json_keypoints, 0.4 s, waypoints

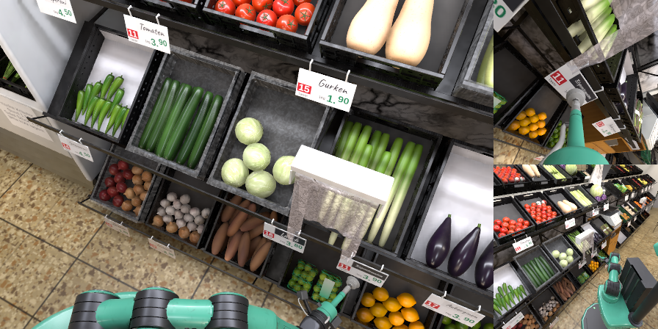R 5 -702 768, 43 -87 -24, -28 -38 88, 0. Camera -294 -276 2028, 55 -17 -82, -32 -95 -2
{"arm": {"points": [-46.4, -597.7, 797.4, 7.7, -698.4, 759.6, 2.0, -706.1, 777.2]}}

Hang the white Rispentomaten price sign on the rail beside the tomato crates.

{"arm": {"points": [-34.6, -641.6, 776.8, 41.6, -730.2, 747.7, 36.9, -737.8, 765.5]}}
